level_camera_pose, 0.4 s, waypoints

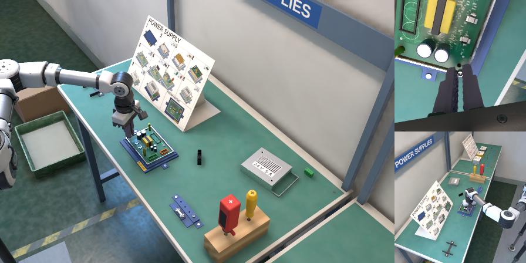R -243 1043 1063, 0 100 0, -42 0 -91, 8. Base. Camera 1094, 0 70 72, 100 0 0
R439761516500600500458500409008 B500500500

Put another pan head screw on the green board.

R440762516500600500458500409000
